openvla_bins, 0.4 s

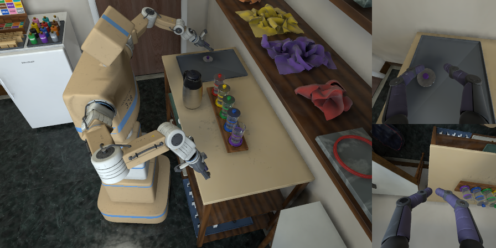R 84 189 1054, 40 48 78, -30 -74 61, 5, tips 0 -11 146, 0 10 147. L 169 -540 1831, 69 16 71, 43 70 -57, 40, tips 0 29 146, 0 -28 147. Base. Camera 1205, 2 -64 -77

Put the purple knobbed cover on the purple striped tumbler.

128 128 128 128 128 128 10 128 128 128 128 128 128 123 134 176 130 127 120 83 128 128 128 128 128 128 128 128 128
